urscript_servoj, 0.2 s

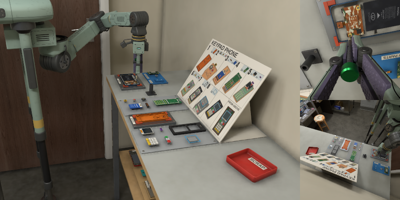R joints -39 110 70 115 63 99 119, 588 -157 933, 0 1 -100, 36 93 1, 6. Torso joints 557. Base. Camera 32 -1436 1420, 40 81 -42, 90 -43 3
servoj([-0.6838, 1.9121, 1.2160, 2.0082, 1.1027, 1.7343, 2.0824])
rq_move(243)
set_torso([0.557])
set_base([0.000, 0.000, 0.0000])

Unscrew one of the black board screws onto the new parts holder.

servoj([-0.7164, 1.9611, 1.2491, 2.0141, 1.0719, 1.6774, 1.5859])
rq_move(254)
set_base([0.000, 0.000, -0.0001])
